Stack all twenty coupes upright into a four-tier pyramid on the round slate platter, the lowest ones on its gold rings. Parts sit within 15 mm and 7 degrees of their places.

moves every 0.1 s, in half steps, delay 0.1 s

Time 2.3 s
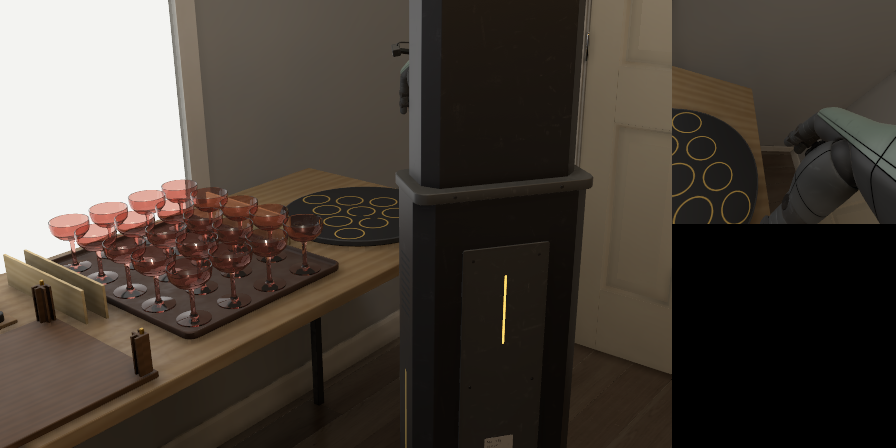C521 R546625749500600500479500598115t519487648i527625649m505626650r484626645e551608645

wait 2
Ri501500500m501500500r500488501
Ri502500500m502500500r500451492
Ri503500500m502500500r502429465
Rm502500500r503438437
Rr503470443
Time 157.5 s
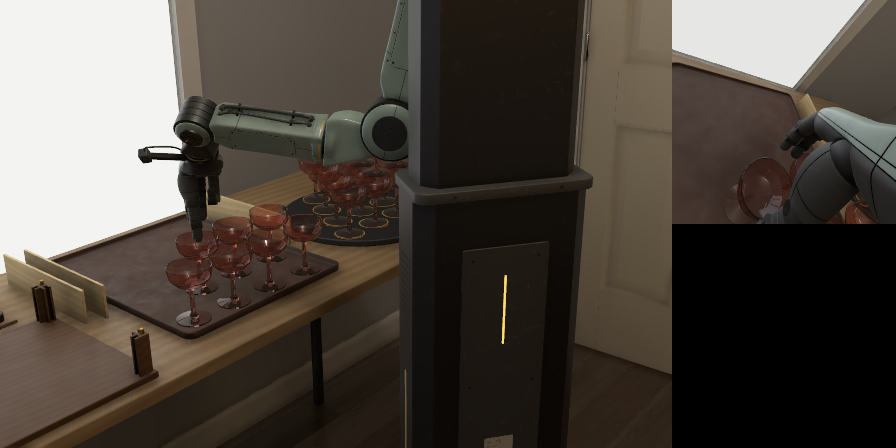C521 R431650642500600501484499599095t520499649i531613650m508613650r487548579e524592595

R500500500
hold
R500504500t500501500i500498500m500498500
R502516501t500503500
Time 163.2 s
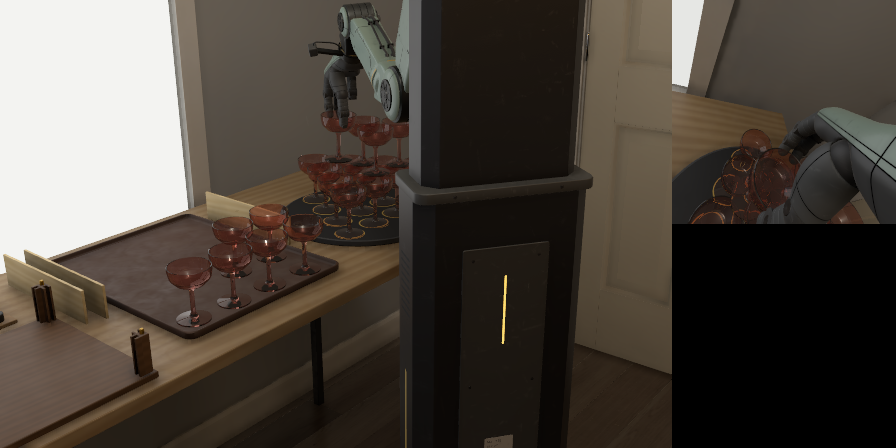C521 R501622738500600500479500598075t520508649i531603650m508602650r487551568e535586629

R498530499
R500524500
R500518500
R500510500
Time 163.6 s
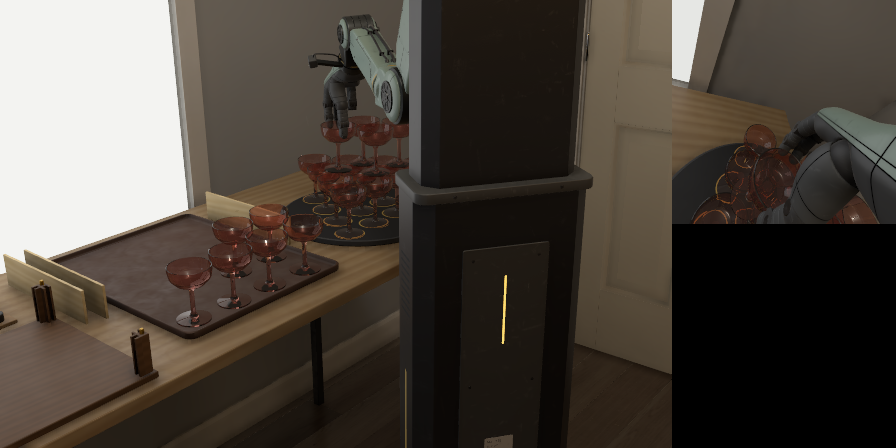C521 R501629738500600500479500598075t520508649i531603650m508602650r487551568e535587628

R500504500
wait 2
R500502500t500507500i499497500m500496499
R500504500t500499500i500499500m500499500
R500502500i500501500m500501500
hold
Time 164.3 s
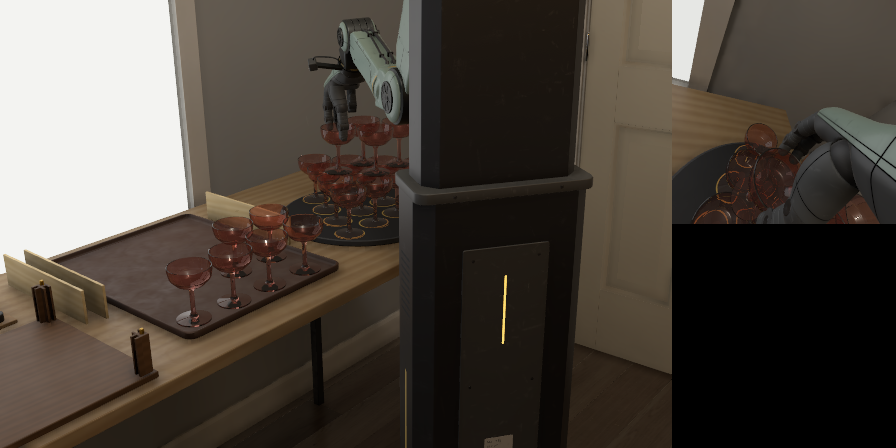C521 R501629738500600500479500598077t520506649i531603650m508602650r487551568e535587628

R501498498t500499500i500502500m500502500
hold
R501496498t500495500i500506500m500506500r500500501
Rm500507500r500498506
Rt500497500m500505500r500499506
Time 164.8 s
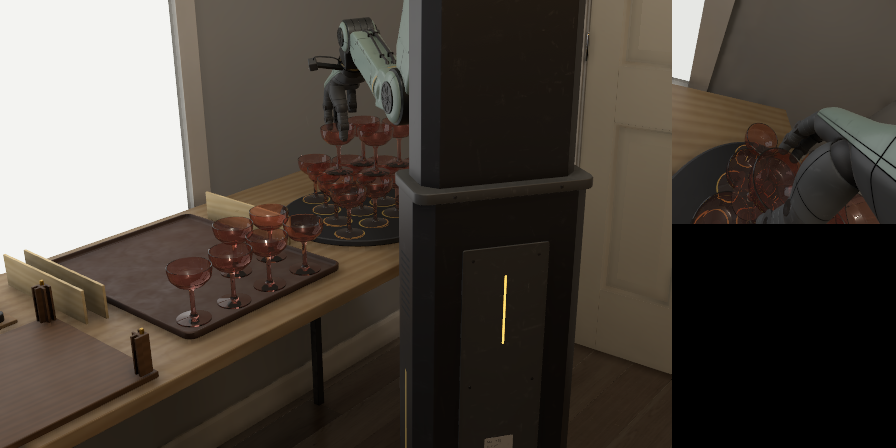C521 R501629738500600500479500598085t520503649i531608650m508607650r487551568e535587628

R500498500r500499507
Rr500499507
hold
R500498500501500498500
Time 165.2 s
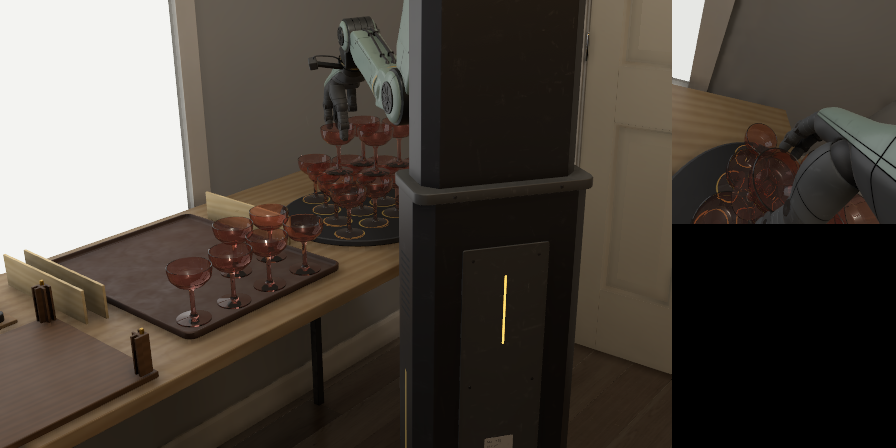C521 R501629738500600500479500598089t520502649i531610650m508610650r487549576e535587628

R500486500
R500470500r500500501
R497448496
R492432489t500498500i499502500m500502500
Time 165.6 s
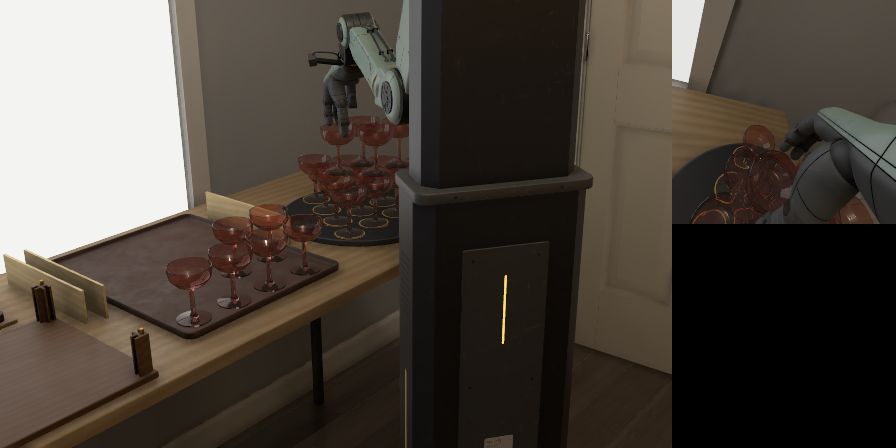C521 R501625738500600500479500598089t520502649i531610650m508610650r487548579e535587628

R479436470t500497500i499503500m500503500
R466452451
R451474430
R439492418
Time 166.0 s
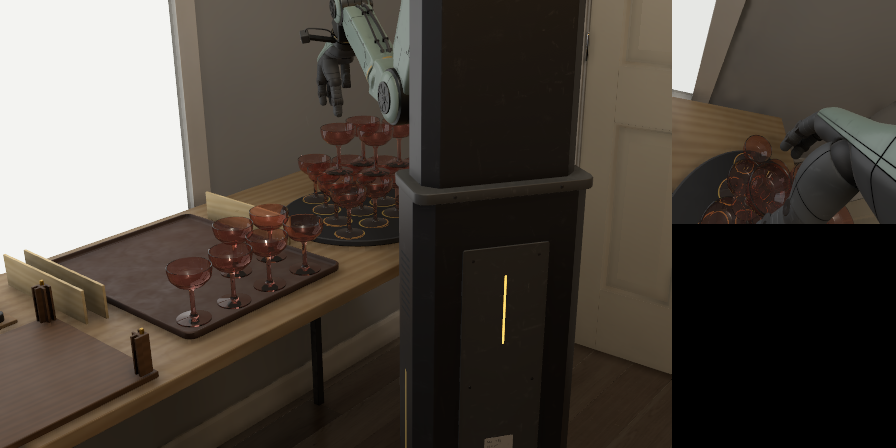C521 R497612731500600501479499598094t520499649i530613650m508613650r487548580e533587627

R435506412
R436514410
R439528414
R441538419
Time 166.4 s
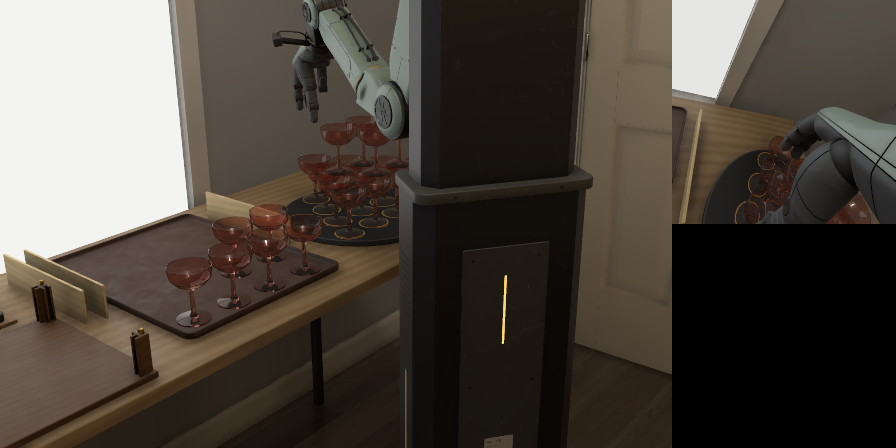C521 R483612713501600501479499598095t520499649i530613650m508613650r487548580e532591615

R442548422
R444554423
R445556423
R445556423
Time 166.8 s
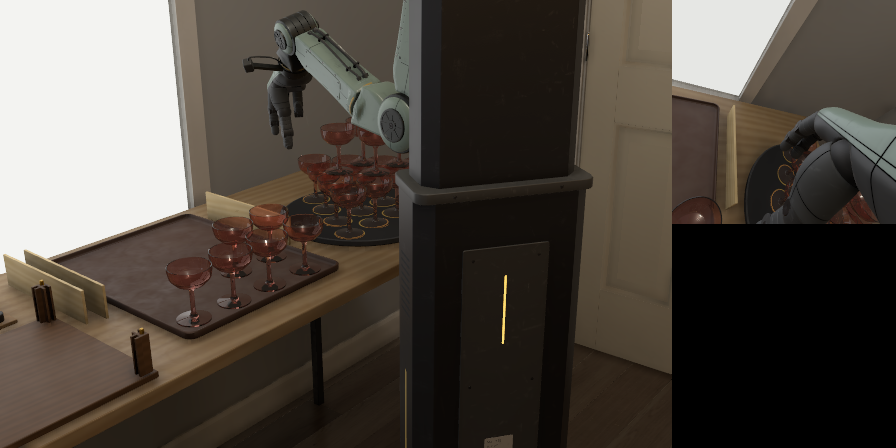C521 R470622695501600501479499598095t520499649i530613650m508613650r487548580e534593604

R445556423499500502500
R445556423
R444556423
R446556426
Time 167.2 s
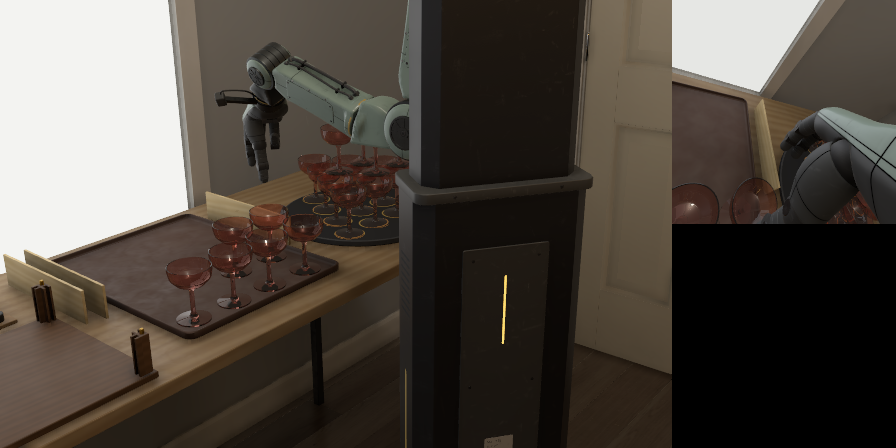C521 R458635678501600501479499598095t520499649i530613650m508613650r487548580e536594598

R453554436
R461552446
R476540467
R490526484
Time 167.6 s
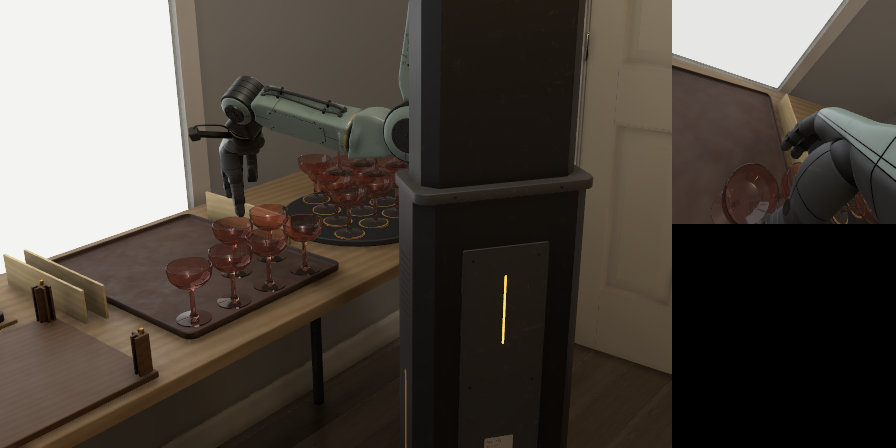C521 R447647663501600501479499598095t520499649i530613650m508613650r487548580e535594596

R496512494
hold
R500500500
hold
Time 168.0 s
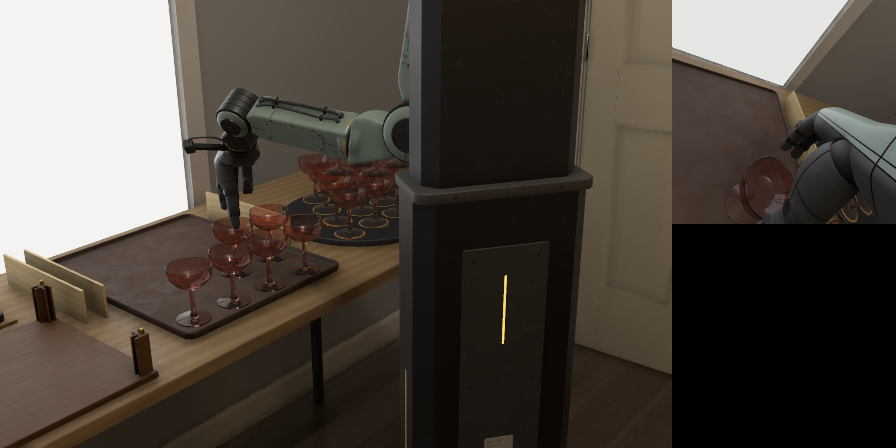C521 R446651661500600500479500598095t520499649i530613650m508613650r487548580e535594595

R502502501t500501500i500499500m500499500
R502516501t500502500
R500530500t500506501i500497501m500497500r500501498
R500532500t500502500i500498500r500501500
R500524500t500503500i500496500m500495500
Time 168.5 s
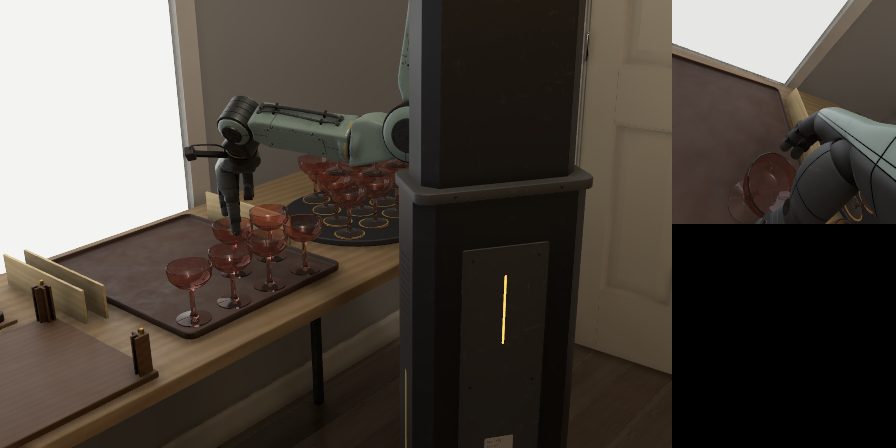C521 R446656661500600500479500598089t520503649i530611651m508611650r487549579e534594595

R500514500i500498499m500495499r500500501
R500506500t499503500i500496500m500495500
R500504500t499503500i501496500m500495500
Ri501495500m500495500
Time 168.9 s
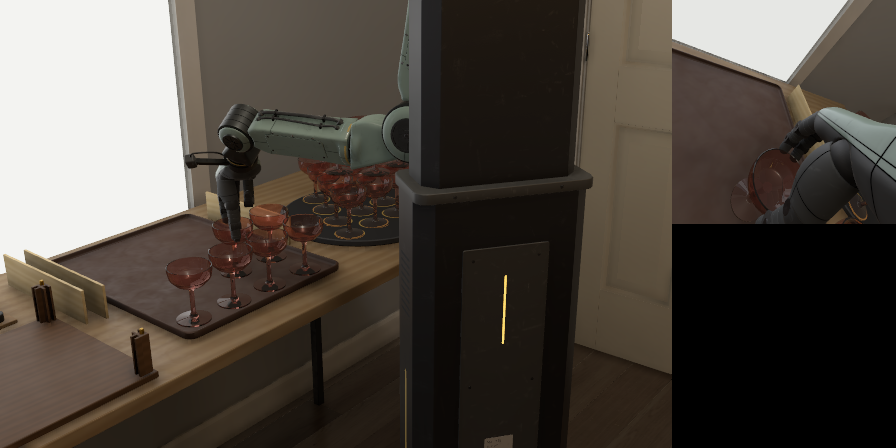C521 R446658661500600500479500598083t520504649i530607650m508606650r487549580e534594596

R500502500t500503500i500496500m500495500
R500502500i500495500m501500500
R500502500t500498500i500495500
Rt500501500i500499500m500498500
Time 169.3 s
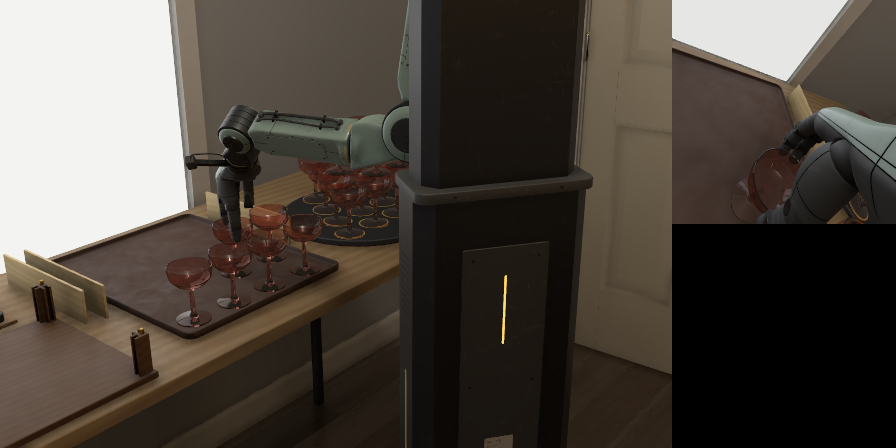C521 R446659661500600500479500598078t519505649i531603650m508603650r487549580e534594596

R500502500t500507500i499498500m500495500r500500498
Rt501514500i499496500m500493499r500500496
hold
Rt501513500i500493500m500493499r500500496
R502498501r500500497
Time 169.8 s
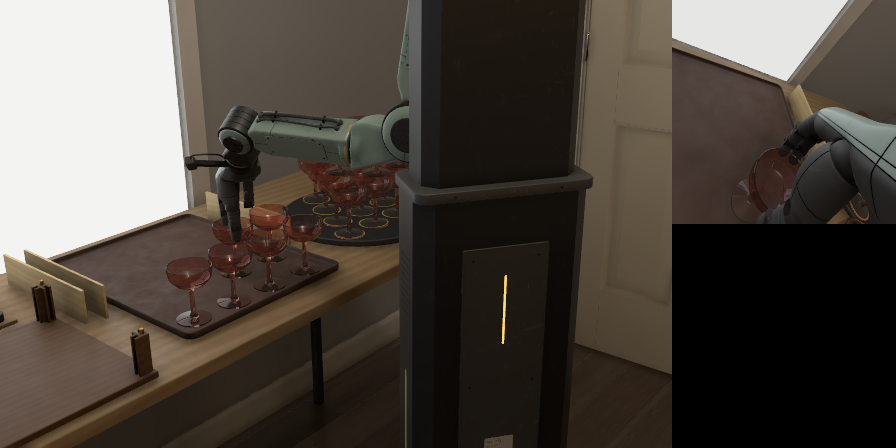C521 R446659661500600500479500598075t519507649i531602650m508601650r487549576e534594596

R502490501t500513500r500500497
R500478500m500493499r500500497
R498458499500496500500r500501497
R500438500498492499500
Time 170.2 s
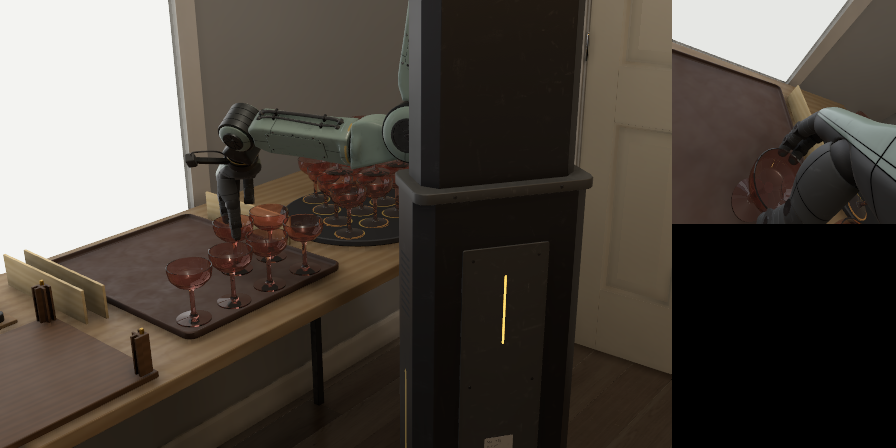C521 R446656661500600500479500598075t519507649i531601650m508601650r487549572e535594595

R500418500500486500500r500501497
R502406501500482500500
R507408508500478500500
R515416516500474500500r500501498
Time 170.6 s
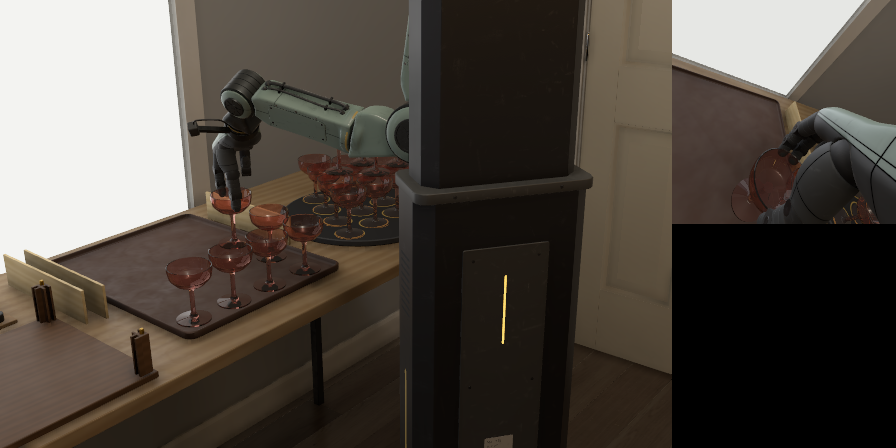C521 R446640661500600500470500595075t519507649i531601650m508601650r487550569e536594595

R529432527498472499500
R545450541498472499500
R559468554500474500500
R569482564500474500500
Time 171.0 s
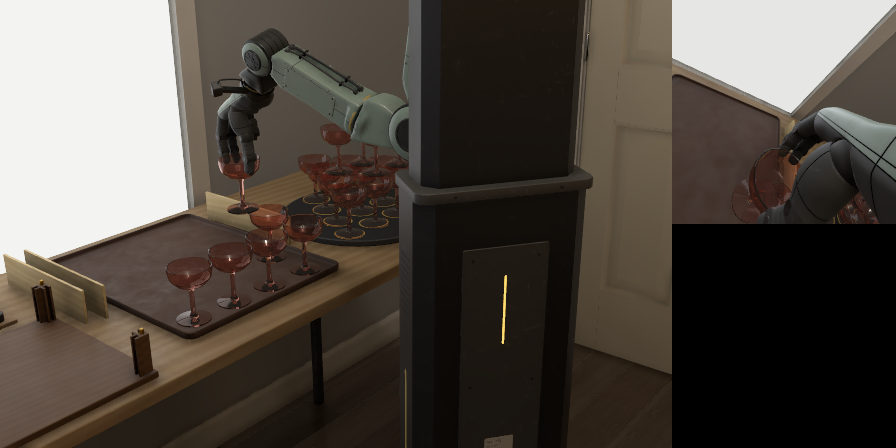C521 R454624668500600499448500585075t519507649i531601650m508601650r487551567e539594596

R573488565500474500500
R573488565503474499500
R574490568503474499500
R576490569501474498500
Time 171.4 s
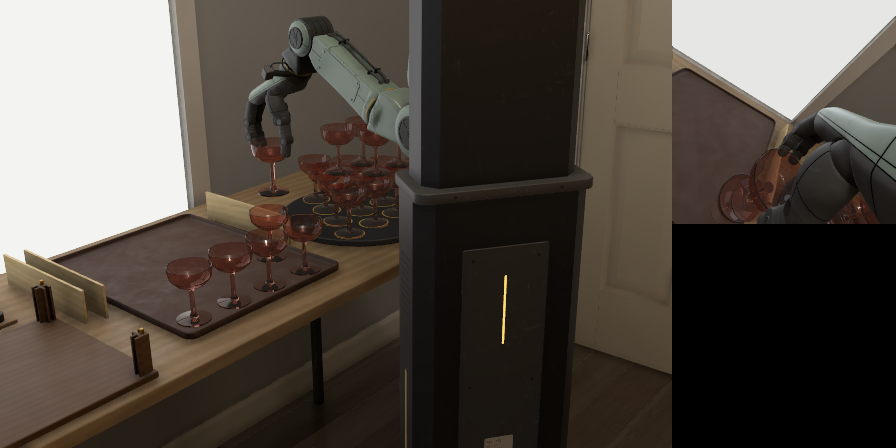C521 R468621681500600500434500575075t519507649i531601650m508601650r487551567e540594597

R576490569501474498500
R577490572501472498500
R578492570501472498500
R576492569501474498500
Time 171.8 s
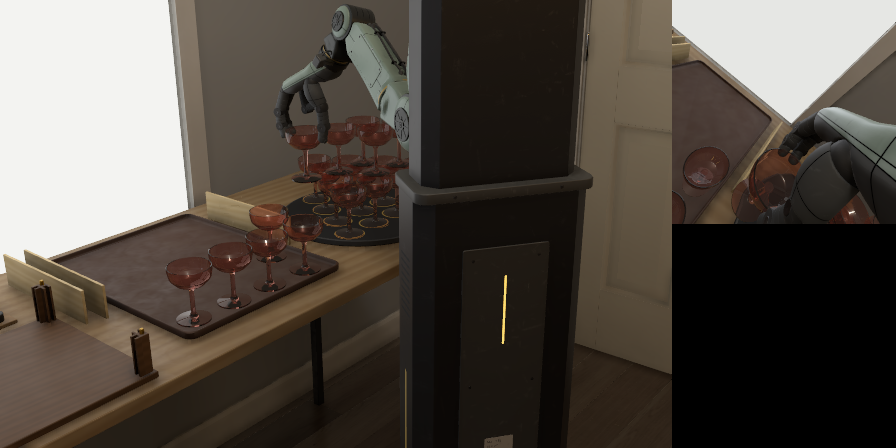C521 R485619696500600500419500559075t519507649i531601650m508601650r487551567e540593607

R573498565501474498500
R569502561501474498500
R556506551498478499500
R541510539498482499500
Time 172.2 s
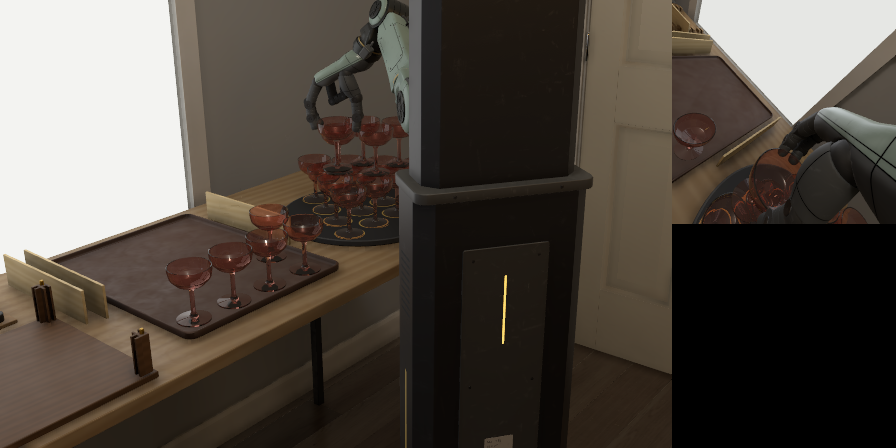C521 R501619711500600500409500541075t519507649i531601650m508601650r487551567e542589622

R525512523501488498500
R513510510501492498500
hold
R500500500
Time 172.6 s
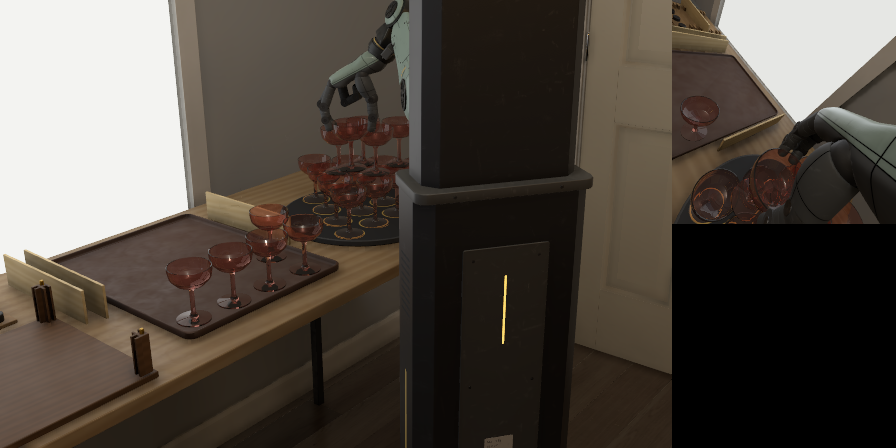C521 R508622717500600500405500531075t519507649i531601650m508601650r487551567e543587630

hold
hold
R500514500
R500528500
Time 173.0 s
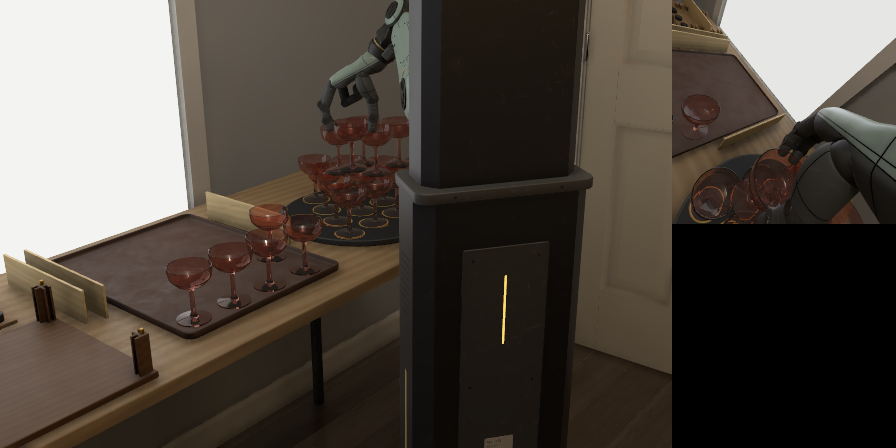C521 R508622717500600500405500531075t519507649i531601650m508601650r487551567e543587630

R500530500
R500524500
R500518500
R500512500
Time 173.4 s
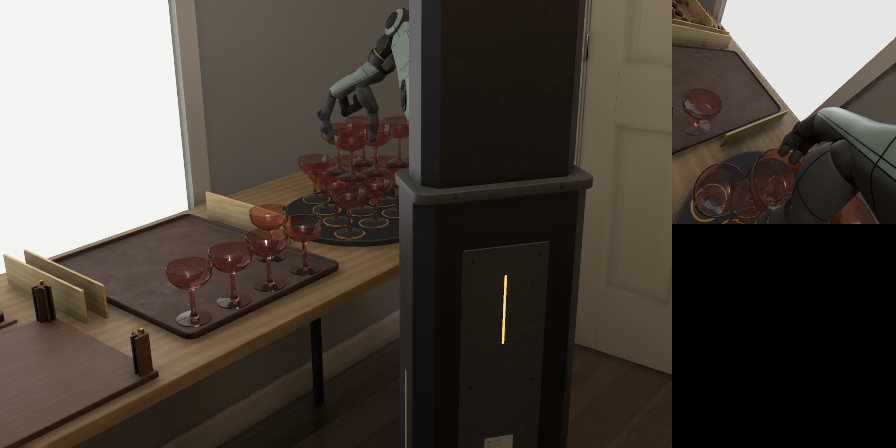C521 R508628717500600500405501531075t519507649i531601650m508601650r487551567e543587629

hold
R500500500
hold
hold
R500502500t501510500i499495500m500495500
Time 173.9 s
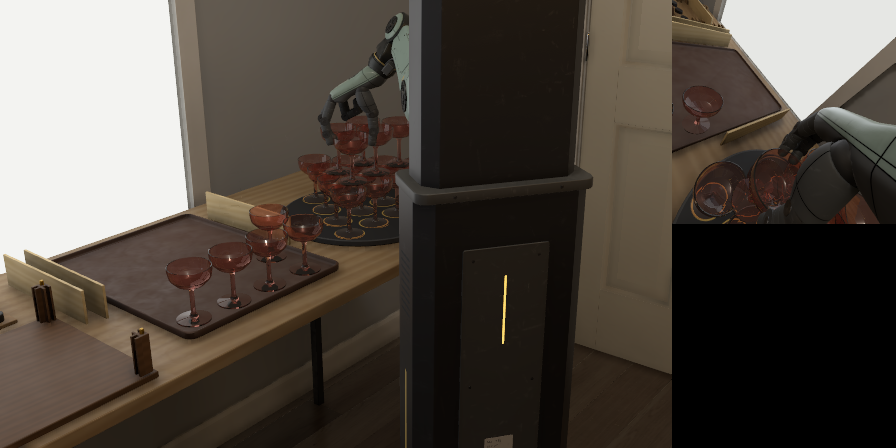C521 R507630717500600500405500531075t519507649i531601650m508601650r487551567e543587628

Rt500503500i500498500m500498500
Rt500499500i500501500m500501500
R501500498
R501498498i500501500m500501500
R503496499t500499500i500501500m500501500
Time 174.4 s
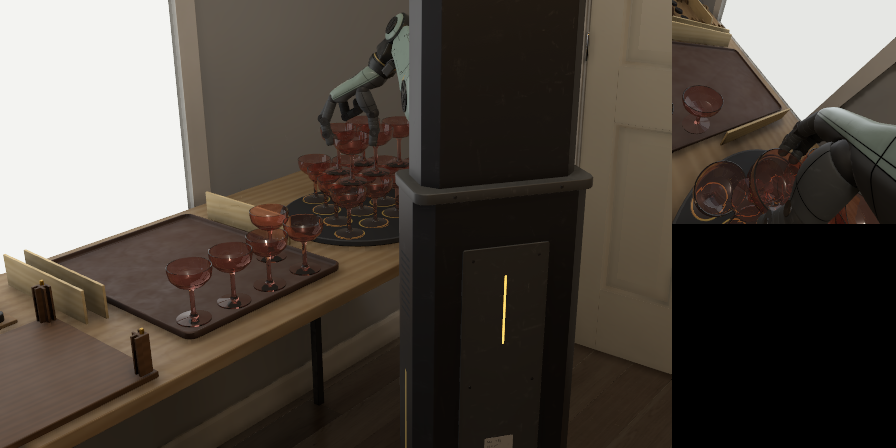C521 R508630717500600500405500531078t519505649i531602650m508602650r487551567e543587628

R503496499t500497500i500504500m500503500
R503496499t500494500i500509500m500509500r500499504
Ri500507500r500498507
Rt500498500m500505500r500497508
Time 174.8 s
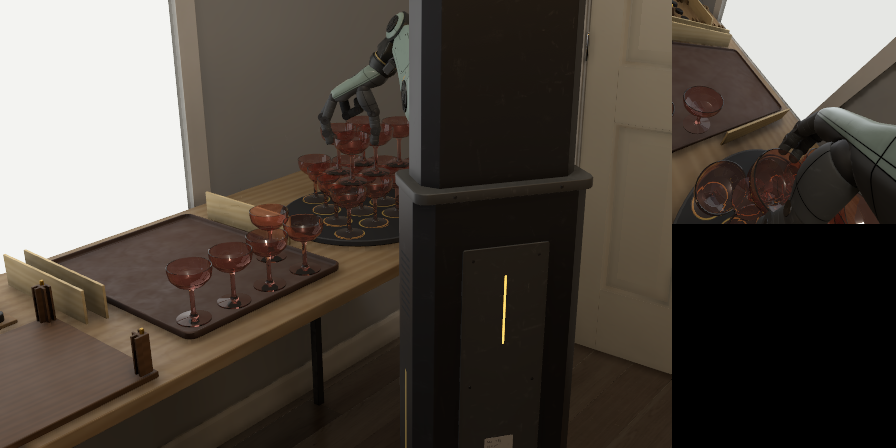C521 R508629717500600500405500531088t519501649i531609650m508608650r487550569e543587628

Rt500501500r500498507
Rt500502500r500499505
R498498499r500500504
R500486500
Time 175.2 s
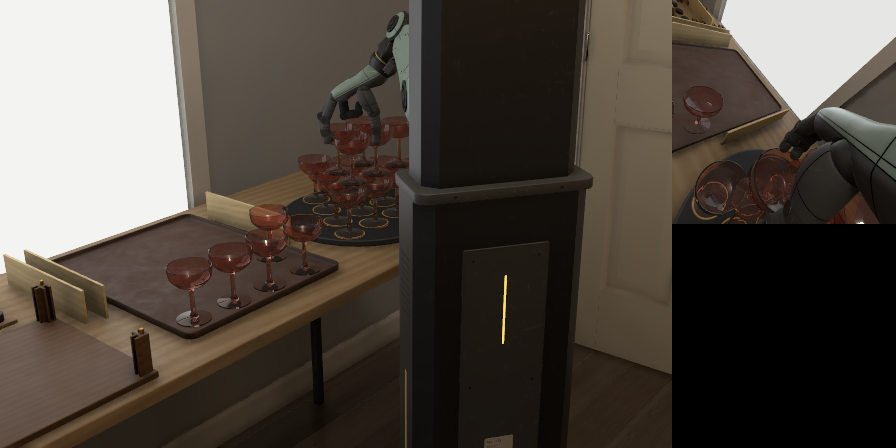C521 R508629717500600500405500531091t519500649i531610650m508611650r487548577e543587628

R500470500
R496450498502506501500
R490434493500514500500t500498500i499503500m500502500
R475438477499522502500m500503500
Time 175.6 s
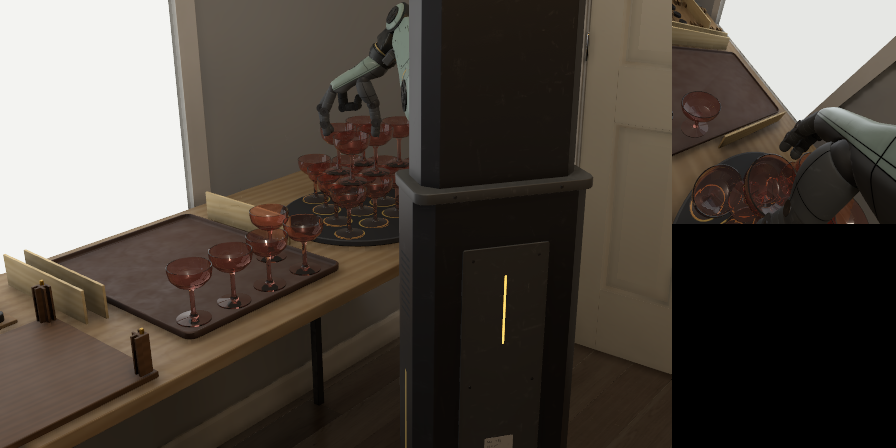C521 R508622717500600500406500533090t519501649i531610650m508611650r487548579e543587629

R460454463499528502500
R438478449500532500500i500501500
R425496438500534500500
R421508434500534500500
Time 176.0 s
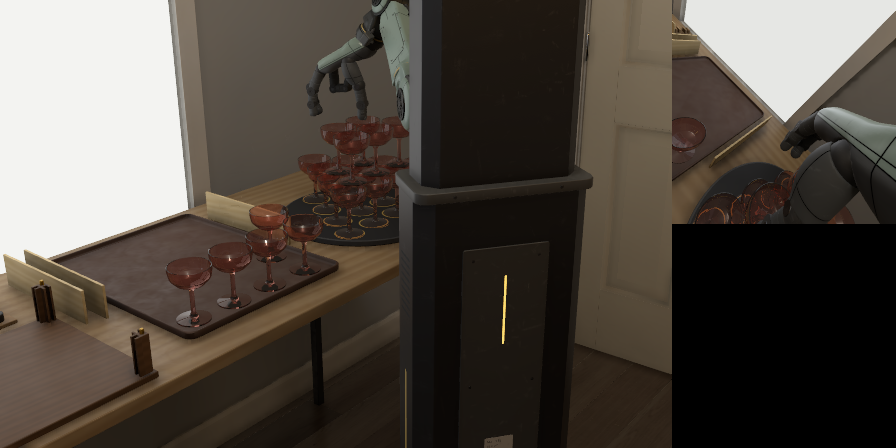C521 R499612710500600500414500552095t519499649i530613650m508614650r487548579e541590621

R422518435500534500500
R431534441499534502500
R438552449499534502500
R444568454499534502500
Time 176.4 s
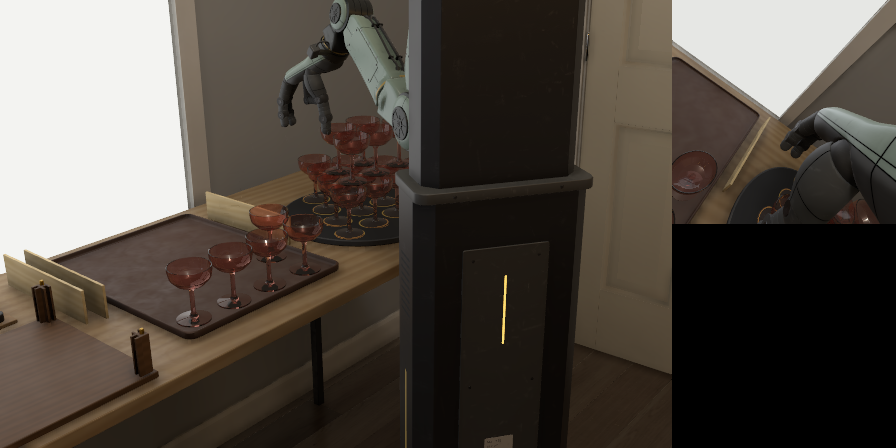C521 R482616696500600500431500573095t519499649i530614650m508614650r487548579e539593605

R447578457499534502500
R451584459500534500500
R454586461500532500500
R461580466501530503500
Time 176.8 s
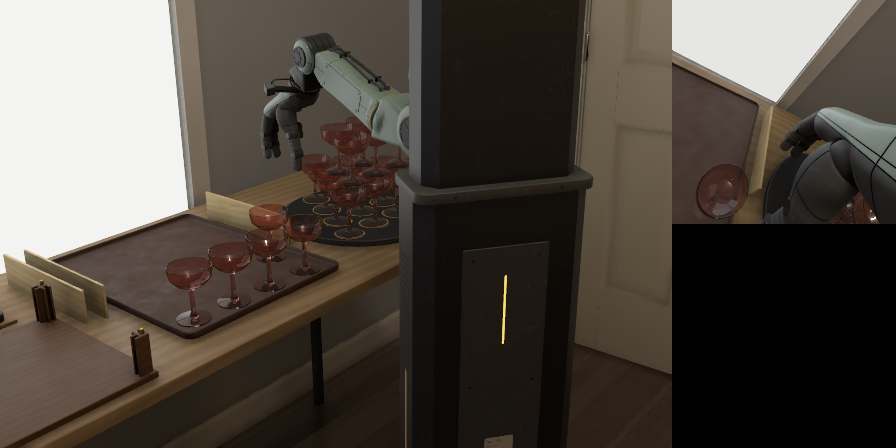C521 R471633686501600500453501588095t519499649i530614650m508614650r487548579e541594596

R469572472501528503500
R479554483500520500500
R488532492500512500500
R495514496
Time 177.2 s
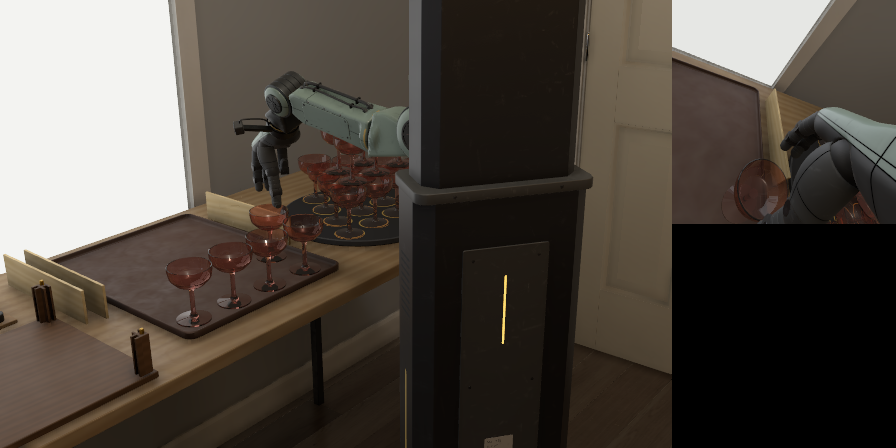C521 R463649680500600500471500596095t519499649i530614650m508614650r487548579e541594595

R500504500
hold
hold
R500516500t500501500i500499500m500498500
